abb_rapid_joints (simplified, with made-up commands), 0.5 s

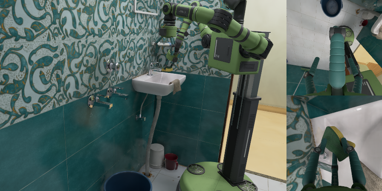R joints 4 139 -55 141 53 -43 -11, 219 -542 969, 6 -52 -85, -92 30 -25, 45. L joints 114 9 -91 75 112 -98 67, 477 -9 1140, 0 0 -100, 0 -100 0, 102. Torso joints 740. Camera 1016 1140 1290, -32 -90 -30, -94 33 4
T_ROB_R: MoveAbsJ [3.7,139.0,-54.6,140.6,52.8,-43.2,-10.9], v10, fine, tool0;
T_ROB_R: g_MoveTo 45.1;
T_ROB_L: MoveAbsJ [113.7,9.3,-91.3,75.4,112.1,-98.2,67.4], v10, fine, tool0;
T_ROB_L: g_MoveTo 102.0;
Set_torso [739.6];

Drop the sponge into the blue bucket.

T_ROB_R: MoveAbsJ [3.7,139.0,-54.5,140.6,52.9,-43.3,-10.9], v10, fine, tool0;
T_ROB_R: g_MoveTo 43.9;
